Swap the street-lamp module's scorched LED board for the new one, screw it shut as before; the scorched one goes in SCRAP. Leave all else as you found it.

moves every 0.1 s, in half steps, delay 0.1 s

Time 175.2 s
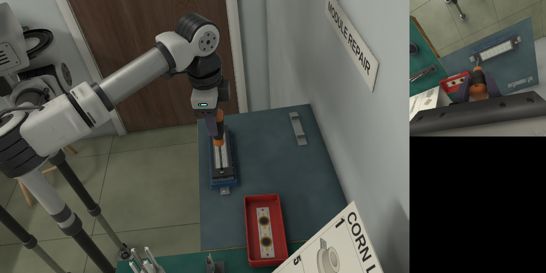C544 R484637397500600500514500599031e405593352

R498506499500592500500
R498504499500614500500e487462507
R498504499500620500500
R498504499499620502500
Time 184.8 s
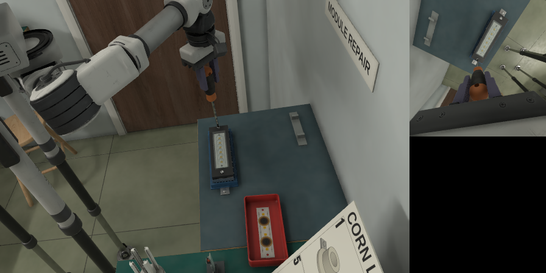C544 R481638440500600500424500435031e427585366

hold
hold
R503506500500546500500e505516497
R503504500500584500500e504508498
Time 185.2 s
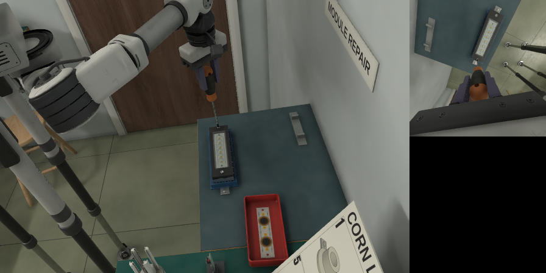C544 R481638440500600500414500449031e427585366

R503496500500566500500
R500488500500518500500
R500486500500458500500
R497492500500408500500
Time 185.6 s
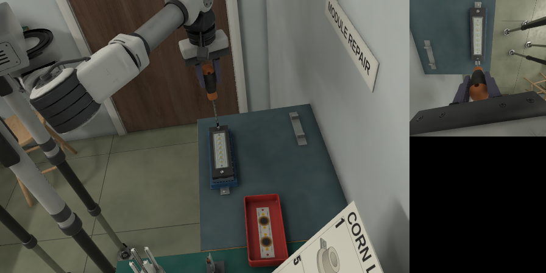C544 R481636440500600500407500462031e428585366

R498500499500386500500e509530495
R498500499500384500500
R498500499501384498500
R498500499501384498500
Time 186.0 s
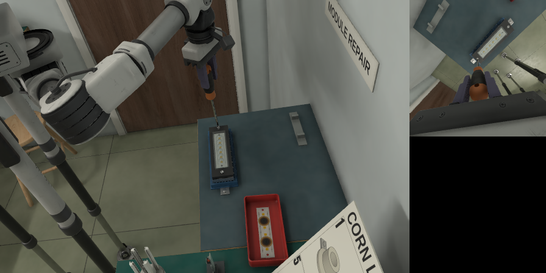C544 R481636439500600500467500406031e430592365

R498500499500382500500e508524499
R500500497500382500500e497494500
R500500497500382500500e497494500
R500498497500384500500e496490499
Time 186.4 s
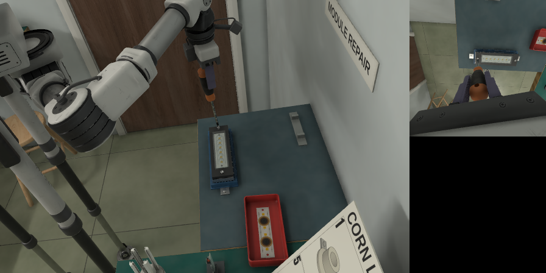C544 R481636439500600500541500409031e430594365

R501500498500384500500e502500501
R503500500500382500500e498498499
R503500500503382500500e500502500
R501500498502382501500e501506498
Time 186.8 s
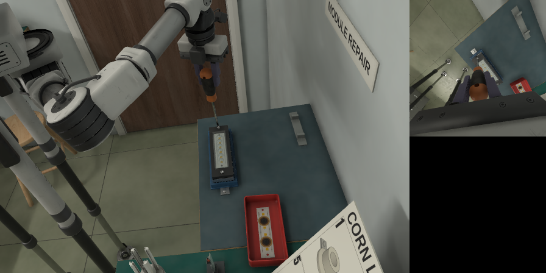C544 R481636439500600500596500472031e430594365

R501500498500382500500e500500500
R503500500500384500500e504506501
R503498500500384500500e500492503
R503500502500382500500
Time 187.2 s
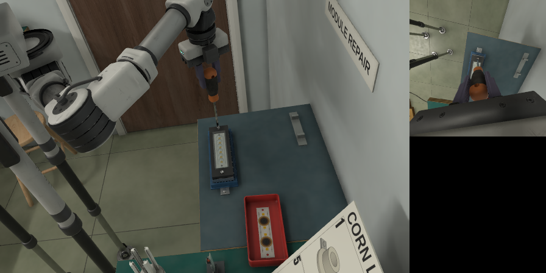C544 R481636439500600500584500555031e430595365

R502500501500382500500e500498500
R502500501500382500500e500498500
R502498501500382500500e500498500
R500500503502390501500e500494503
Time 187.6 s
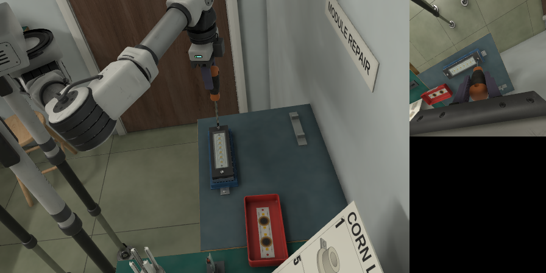C544 R482636439500600500501500600031e431594365

R500500503500432500500
R500500500500474500500
hold
hold
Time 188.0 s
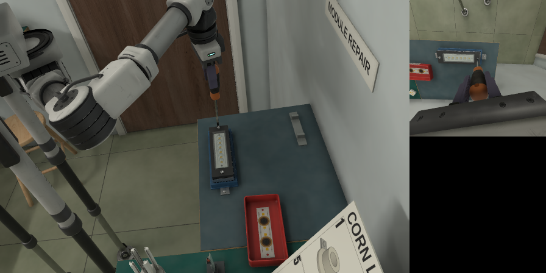C544 R482636439500600500470500595031e431594366

R500510500
R500518500500508500500
R500514500500548500500
R498506499500592500500
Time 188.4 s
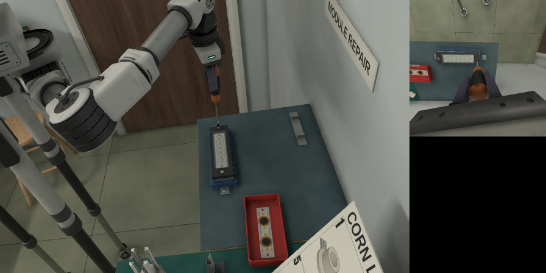C544 R482638439500600500484500599031e431594365

R500506497500614500500
R500506497500618500500e481452505
R498506499499618502500
R498506499499620502500e493488499
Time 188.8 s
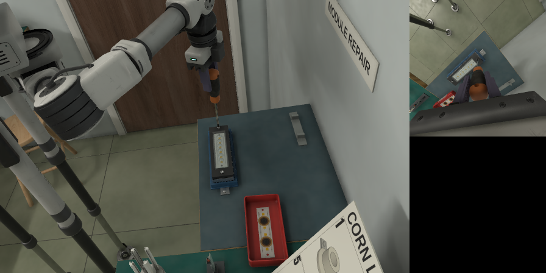C544 R482638439500600500563500578031e427585366

R497506500497620500500e498500499
R497506500500618500500e501508498
R497506500500618500500e498500499
R497506500500618500500e501506498
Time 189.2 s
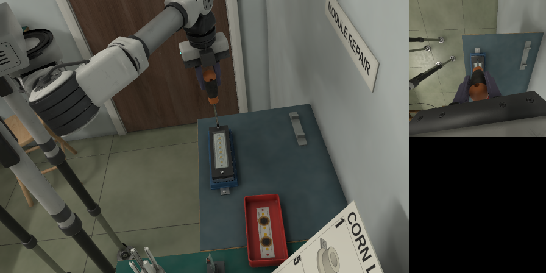C544 R481638439500600500600500502031e427585366

R499506502499618502500e499494502
R499506502499620502500e503504500
R499506502500620500500e498500499
R499506502500618500500e503506500
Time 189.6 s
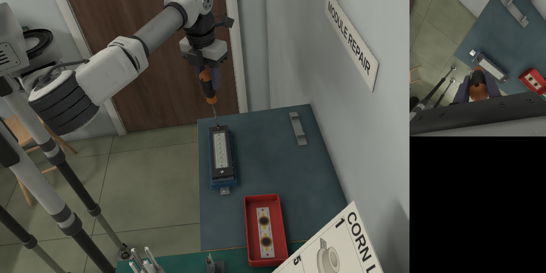C544 R481638439500600500566500425031e427585366

R500506503499618502500e502498501
R500506503499620502500e504504501
R500506503500620500500e500496503
R500506503500618500500e503502502
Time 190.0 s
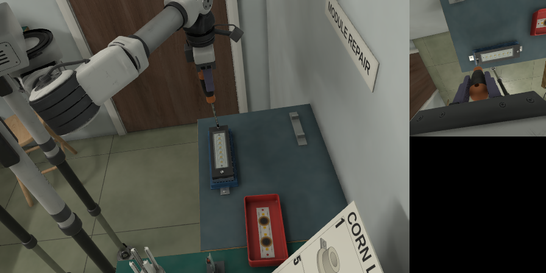C544 R481638439500600500486500401031e427584366

R503506502500618500500e502496504
R503506502499618502500e504508498
R502506501500620500500e502502501
R502504501500612500500e504510498
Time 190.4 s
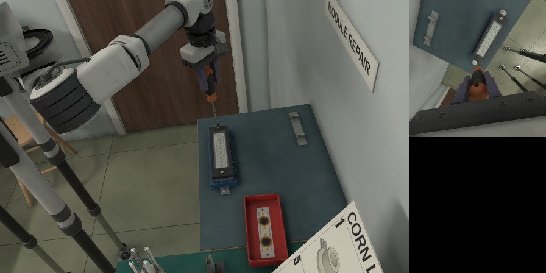C544 R481638440500600500415500447031e427584366

R502496501500570500500
R502488501500518500500
R500486500500458500500e507516498
R498492499500410500500e509530495
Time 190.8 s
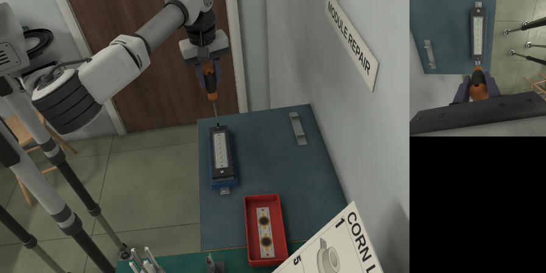C544 R481637440500600500405500469031e428585366

R498500499500388500500e510526497
R498500499500384500500
R498500499500384500500
R498500499500382500500e505520497
